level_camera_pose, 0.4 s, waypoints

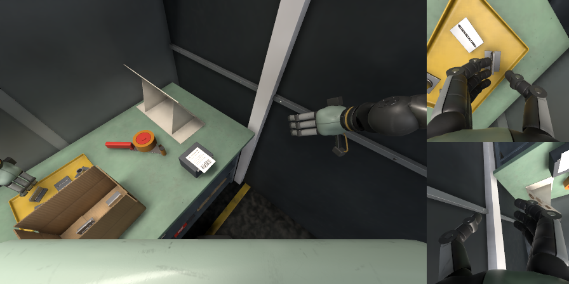R 295 417 370, -24 75 61, -94 -4 -33, 59, tips 0 -40 145, 23 37 146, 0 37 146, -23 38 146. L -761 653 234, -17 98 -12, -98 -16 11, 24, tips 0 22 145, 23 -20 147, 0 -20 146, -23 -20 146. Base. Head 0 55. Camera 746, 0 82 57, 100 0 0
R574604343476575561406496467059t500500500i500500500m500500500r500500500 L310663309483598488402484511024t500500500i500500500m500500500r500500500 B500500500 E500500

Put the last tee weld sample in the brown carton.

Rr500500501 L310678309483598488402484510024i500501500m500501500
